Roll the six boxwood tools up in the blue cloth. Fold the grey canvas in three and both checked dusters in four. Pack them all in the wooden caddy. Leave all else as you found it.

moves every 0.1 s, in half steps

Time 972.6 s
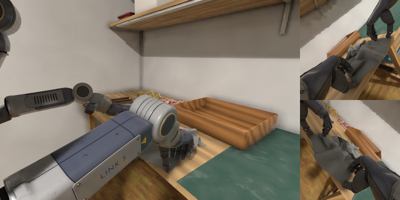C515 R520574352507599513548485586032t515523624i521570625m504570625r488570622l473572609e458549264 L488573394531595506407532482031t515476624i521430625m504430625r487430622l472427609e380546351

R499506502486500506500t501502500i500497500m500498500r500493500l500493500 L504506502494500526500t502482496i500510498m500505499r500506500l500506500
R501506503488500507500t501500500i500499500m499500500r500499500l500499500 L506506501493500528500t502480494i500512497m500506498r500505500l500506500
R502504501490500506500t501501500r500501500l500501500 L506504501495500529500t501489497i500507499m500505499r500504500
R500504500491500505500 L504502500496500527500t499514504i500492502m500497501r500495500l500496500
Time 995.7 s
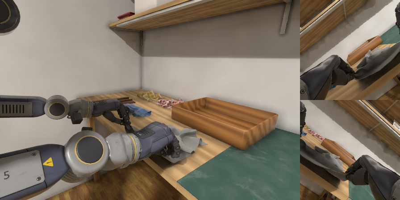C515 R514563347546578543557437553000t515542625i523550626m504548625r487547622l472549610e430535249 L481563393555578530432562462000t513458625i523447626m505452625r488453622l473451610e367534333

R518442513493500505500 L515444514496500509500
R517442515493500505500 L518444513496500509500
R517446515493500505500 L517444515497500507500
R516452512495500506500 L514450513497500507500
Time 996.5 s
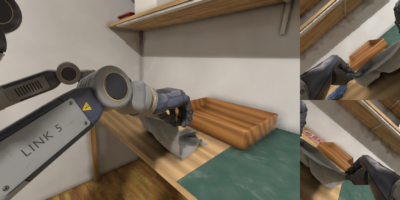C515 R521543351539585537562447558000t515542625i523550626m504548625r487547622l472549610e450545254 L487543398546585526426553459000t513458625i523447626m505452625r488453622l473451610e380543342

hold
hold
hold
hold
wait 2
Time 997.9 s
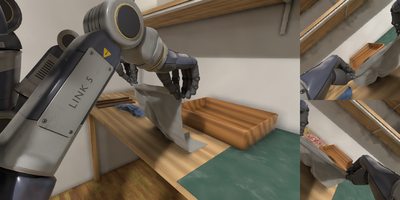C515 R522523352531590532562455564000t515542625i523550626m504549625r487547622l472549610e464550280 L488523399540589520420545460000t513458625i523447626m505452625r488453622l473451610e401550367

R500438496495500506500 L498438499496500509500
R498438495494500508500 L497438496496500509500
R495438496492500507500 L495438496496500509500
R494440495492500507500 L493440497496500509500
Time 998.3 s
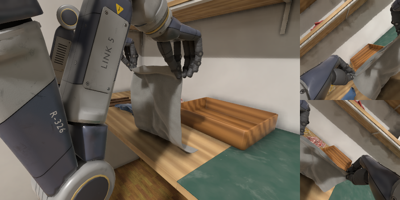C515 R522509351527592528564462566000t515542625i523550626m504549625r487547622l472549610e478545304 L488509399535592517417538459000t513458625i523447626m505452625r488453622l473451610e423544387

R494454495493500505500 L493454497497502507500e566452561
R495470496e523470549 L495470496e538466541
R502470496501500498500e480470564 L501468494501502498500e510458567
R502472496501500498500e426456593 L501472494500502500500e474432618
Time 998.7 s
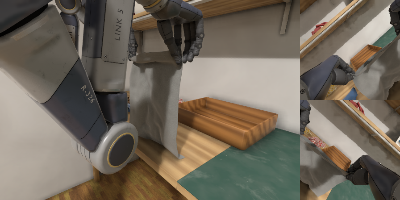C515 R522501350525593526565464567000t515542625i523550626m504549625r487547622l472549610e482537319 L487501398533593515416536460000t513458625i523447626m505452625r488453622l473451610e432534401

R494488499496500505500e410448590 L492490503497498507500e456426619
R489492499493500505500e439456562 L489496504497498507500e474446572
R495480496e463450553 L493482497498500504500e494450548
R499466493496500503500e450418571 L497464492497502505500e494414568
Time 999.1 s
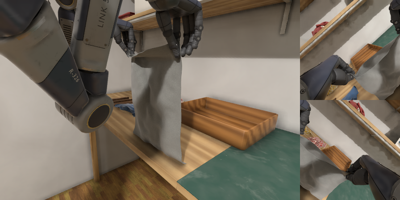C515 R521497350522595523566468568000t515543625i523550626m504549626r487547622l472549610e468526335 L486498398529595514415532458000t513457625i523447626m505452625r488453622l473451610e427520419

R495460493494500504500e446400574 L496456494497500507500e489396573
R492462494494500504500e464416551 L493462497497500505500e493412550
R494470495496500503500e482442532 L493472497498500504500e495442529
R498484495e491470514 L498484495e497472512
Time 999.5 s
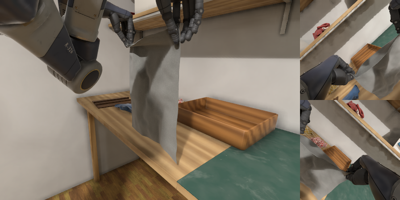C515 R519490350519596520566472570000t515543625i523551626m504549626r487547622l472549610e460508347 L484490398525596513414528458000t513457625i523447626m505452625r488453622l473451610e426502431

L500494496
hold
hold
hold
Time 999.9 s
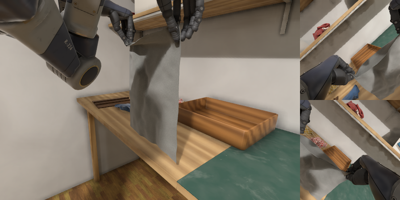C515 R520490349519596520566472569000t515543625i523551626m504549626r487547622l472549610e459507348 L485490398525596512414528458000t513457625i523447626m505452625r488453622l473451610e426501431

hold
R500498496
L500498496
R500498496
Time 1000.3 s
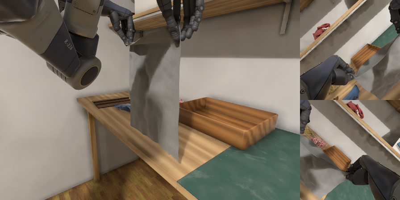C515 R520489349519596520566472569000t515543625i523551626m504549626r487547622l472549610e459507348 L485489397525596512414528458000t513457625i523447626m505452625r488453622l473451610e426501431

hold
hold
hold
hold
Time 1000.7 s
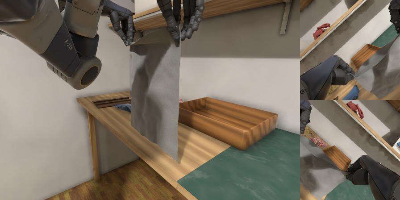C515 R520489349519596520566472569000t515543625i523551626m504549626r487547622l472549610e459507348 L485489397525596512414528458000t513457625i523447626m505452625r488453622l473451610e426501431

hold
hold
hold
hold
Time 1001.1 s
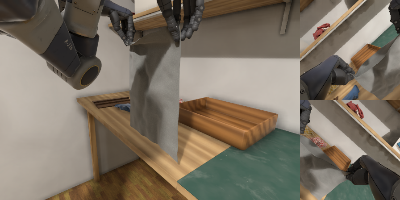C515 R520489349519596520566472569000t515543625i523551626m504549626r487547622l472549610e459507348 L485489397525596512414528458000t513457625i523447626m505452625r488453622l473451610e426501431

hold
hold
hold
hold
hold
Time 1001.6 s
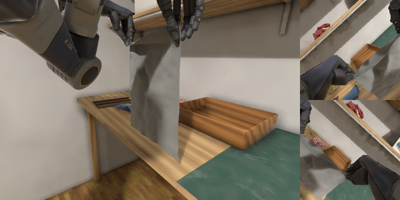C515 R520489349519596520566472569000t515543625i523551626m504549626r487547622l472549610e459507348 L485489397525596512414528458000t513457625i523447626m505452625r488453622l473451610e426501431

B494500500
B481500500
L494496495500500500500 B468500500
L487492489 B465500501
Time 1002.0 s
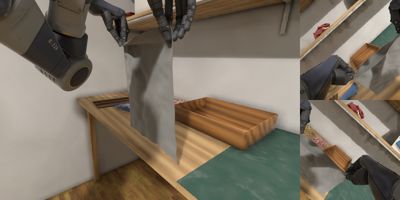C515 R515490346519596520566473570000t515543625i523551626m504549626r487547622l472549610e453507343 L480490394524596512414527458000t513457625i523447626m505452625r488453622l473451610e420500427

B474500501
hold
hold
hold
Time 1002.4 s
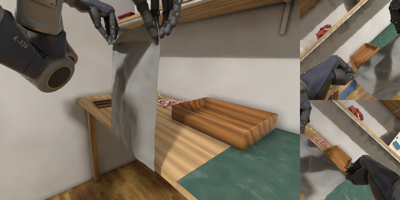C515 R508489341519596520566472570000t515543625i523551626m504549626r487547622l472549610e448507339 L473489389525596512414527457000t513457625i523447626m505452625r488453622l473451610e414501423

hold
hold
hold
hold
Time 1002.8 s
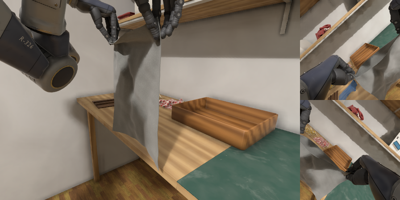C515 R508489341520596520566472569000t515543625i523551626m504549626r487547622l472549610e448507340 L473489389525596512414528458000t513457625i523447626m505452625r488453622l473451610e415500423

hold
hold
hold
hold
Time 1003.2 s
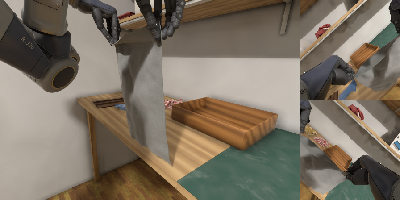C515 R509489341519596520566472570000t515543625i523551626m504549626r487547622l472549610e448507340 L473489389525596512414527457000t513457625i523447626m505452625r488453622l473451610e414500423

hold
hold
hold
hold
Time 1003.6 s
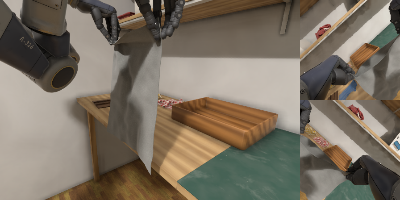C515 R508489341519596520566472570000t515543625i523551626m504549626r487547622l472549610e448507340 L473489389525596512414528458000t513457625i523447626m505452625r488453622l473451610e415500423

hold
hold
hold
hold
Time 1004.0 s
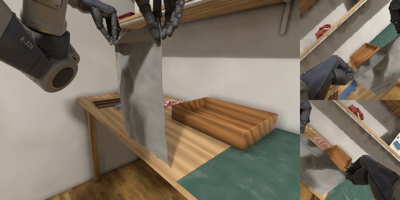C515 R508489341519596520566472570000t515543625i523551626m504549626r487547622l472549610e448507340 L473489389525596512414527458000t513457625i523447626m505452625r488453622l473451610e415500423

hold
hold
hold
hold
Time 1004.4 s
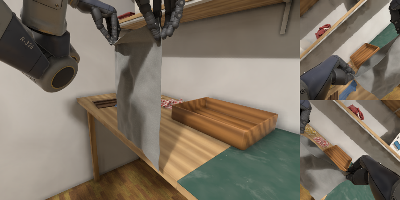C515 R508489341519596520566472570000t515543625i523551626m504549626r487547622l472549610e448507340 L473489389525596512414527458000t513457625i523447626m505452625r488453622l473451610e415500423

hold
hold
hold
hold
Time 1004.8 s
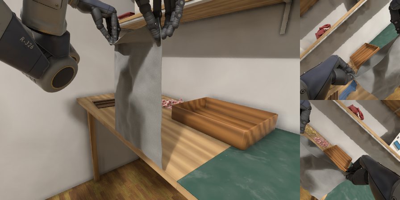C515 R508489341519596520566472570000t515543625i523551626m504549626r487547622l472549610e448507340 L473489389525596512414527458000t513457625i523447626m505452625r488453622l473451610e415500423

hold
hold
hold
hold
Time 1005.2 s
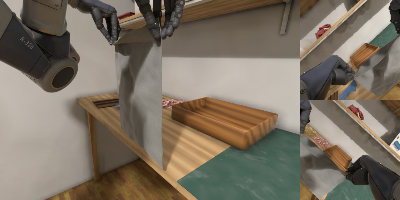C515 R508489341519596520566472570000t515543625i523551626m504549626r487547622l472549610e448507340 L473489389525596512414527458000t513457625i523447626m505452625r488453622l473451610e415500423

hold
hold
hold
hold
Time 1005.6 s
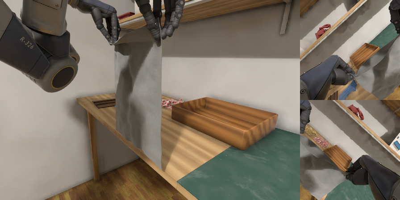C515 R508489341519596520566472570000t515543625i523551626m504549626r487547622l472549610e448507340 L473489389525596512414527458000t513457625i523447626m505452625r488453622l473451610e415500423

hold
hold
hold
hold
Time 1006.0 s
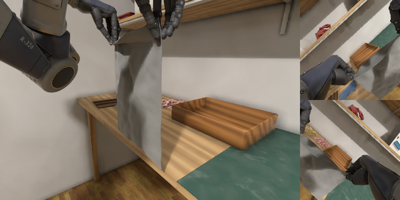C515 R508489341519596520566472570000t515543625i523551626m504549626r487547622l472549610e448507340 L473489389525596512414527458000t513457625i523447626m505452625r488453622l473451610e415500423

hold
hold
hold
hold
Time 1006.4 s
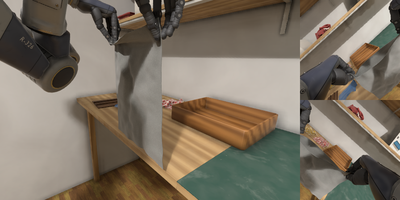C515 R508489341519596520566472570000t515543625i523551626m504549626r487547622l472549610e448507340 L473489389525596512414527458000t513457625i523447626m505452625r488453622l473451610e415500423

hold
hold
hold
hold
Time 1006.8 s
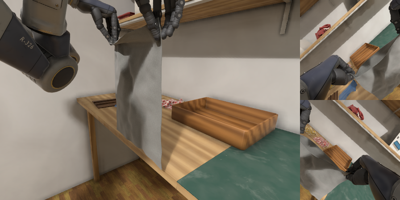C515 R508489341519596520566472570000t515543625i523551626m504549626r487547622l472549610e448507340 L473489389525596512414527458000t513457625i523447626m505452625r488453622l473451610e415500423

hold
hold
hold
hold
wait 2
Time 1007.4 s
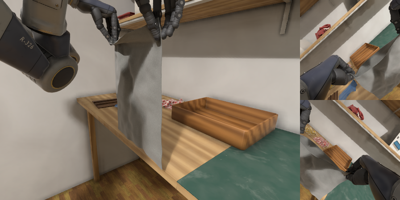C515 R508489341519596520566472570000t515543625i523551626m504549626r487547622l472549610e448507340 L473489389525596512414527458000t513457625i523447626m505452625r488453622l473451610e415500423

hold
hold
hold
R499510497e488508497 L499512497501500498500e480502504
R499520497501500498500e476514490 L499526497e462504510
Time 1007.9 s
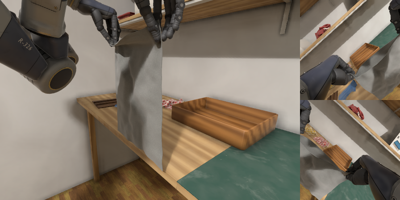C515 R508490341519596520566472570000t515543625i523551626m504549626r487547622l472549610e447507339 L473490389525596512414528458000t513457625i523447626m505452625r488453622l473451610e413501424

R499526497504500497500e464516487 L497534496502500496500e451508509
R501530498504502497500e454516484 L497540496e447512508
R502534496504502497500e455516483 L499542497502500496500e446512505
R502532496e468522480 L499540497502500496500e451510505
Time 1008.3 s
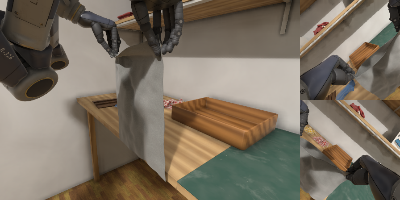C515 R509498341521595523566469568000t515543625i523551626m504549626r487547622l472549610e438511336 L473500389528595514415531458000t513457625i523447626m505452625r488453622l473451610e402502426

R504526497502500496500e481526480 L500530496502500496500e462512500
R504518500 L502522496
R506510501 L504512500501500498500
R509504504503500499500 L507504503
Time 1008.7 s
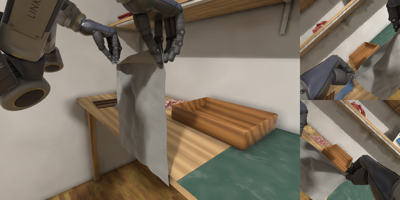C515 R510502342523595523565468568000t515543625i523551626m504549626r487547622l472549610e435515333 L474505390529595514415533458000t513457625i523447626m505452625r488453622l473451610e397505425

R514500507 L512502508501500498500
R517502511503500499500 L516500512
R519502511 L521500512503500499500
R522502510501500498500 L521502512
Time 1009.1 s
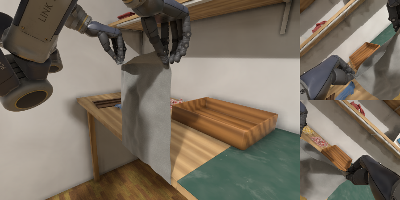C515 R513502345523594525565466568000t515543625i523551626m504549626r487547622l472549610e437515333 L477505392530594515416533458000t513457625i523447626m505452625r488453622l473451610e396506425

R522506510 L521506512501500498500
R521512512 L522512515
R523520516 L523520516e494524490
R525524517 L525524517e495528487
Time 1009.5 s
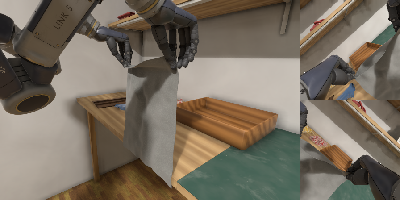C515 R519506349523594524565466568000t515543625i523551626m504549626r487547622l472549610e439517332 L483509397531594515416534458000t513457625i523447626m505452625r488453622l473451610e395509423

R526528515e510524485 L525528517e493524488
R526530515 L525528517e491518491
R526530515 L525528517
R527530518 L527530518
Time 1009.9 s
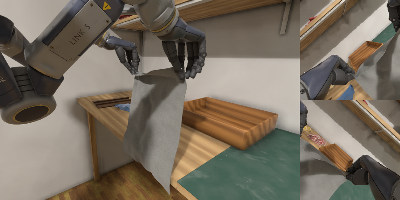C515 R525512353523594524565466568000t515543625i523551626m504549626r487547622l472549610e440521330 L489515401530594515416534458000t513457625i523447626m505452625r488453622l473451610e394513421

R529532518 L527532518
R529534518 L529534518
R531536519 L531536519
R531538519 L532536520
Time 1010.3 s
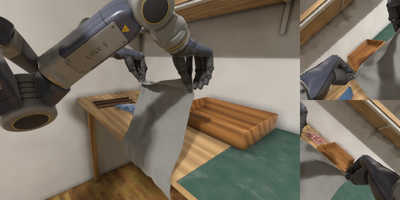C515 R532521358523594524565466568000t515543625i523551626m504549626r487547622l472549610e442524327 L496524406530594515416534458000t513457625i523447626m505452625r488453622l473451610e394517419

R531538519 L532538522e501508494
R531538519 L530538521e502506496
R531538519 L528538520
R529536518 L529536518
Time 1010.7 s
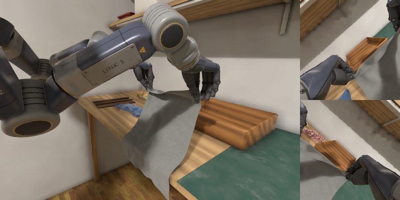C515 R538528363523594524565466568000t515543625i523551626m504549626r487547622l472549610e445527326 L502531410530594515416534458000t513457625i523447626m505452625r488453622l473451610e395519417

R527534518 L527532518
R523532516e509500500 L525530517
R523528513 L522528515
R519524511 L518524513
